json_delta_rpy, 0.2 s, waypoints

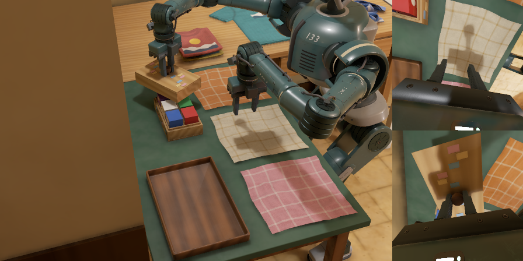R 544 -140 155, 0 0 -100, -85 -53 0, 25. L 360 117 129, 1 -8 -100, -100 0 -1, 49. Base. Camera 834 1271 1062, -20 -75 -63, -96 29 -3

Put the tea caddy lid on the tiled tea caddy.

{"right": {"position": {"x": -1.3, "y": 16.2, "z": 0.5}, "rotation": {"roll": 0.0, "pitch": 0.0, "yaw": -7.2}, "grip": 0.17}, "left": {"position": {"x": -0.3, "y": -0.2, "z": 0.0}}, "base": {"forward": -0.2, "left": 0.1, "turn_left": 0.0}}
